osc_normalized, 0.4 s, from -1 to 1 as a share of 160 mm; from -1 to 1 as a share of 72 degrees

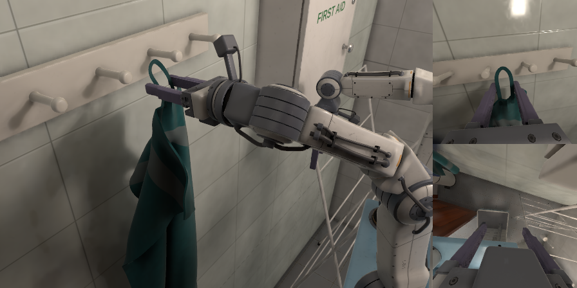R 534 -185 1293, 0 0 -100, 0 -100 0, 80. L 741 293 1692, 95 -29 -14, -29 -96 0, 38. Camera 392 774 1966, 38 -74 -56, -89 -45 0

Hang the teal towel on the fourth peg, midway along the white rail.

[0.000, 0.000, 0.000, 0.000, 0.000, 0.000, -1.00, 0.003, 0.011, 0.001, 0.000, 0.000, 0.000, 0.30]
